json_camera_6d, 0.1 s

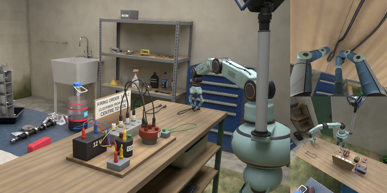R 374 67 2352, -3 97 23, -77 -17 61, 20, tips 0 -34 146, 9 5 147, -9 5 147. Base. Camera 1491, 3 -97 -24
{"arm": {"position": [0.374, 0.067, 2.352], "rotation": [-0.633, 0.160, -0.757, -0.773, -0.172, 0.610], "gripper": 0.020, "thumb": [0.000, -0.034, 0.146], "index": [0.009, 0.005, 0.147], "middle": [-0.009, 0.005, 0.147]}, "base": [0.000, 0.000, 0.000]}

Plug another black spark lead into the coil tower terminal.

{"arm": {"position": [0.375, 0.082, 2.354], "rotation": [-0.638, 0.129, -0.759, -0.768, -0.182, 0.615], "gripper": 0.020, "thumb": [0.000, -0.034, 0.146], "index": [0.009, 0.005, 0.146], "middle": [-0.009, 0.005, 0.147]}, "base": [0.000, 0.000, 0.000]}
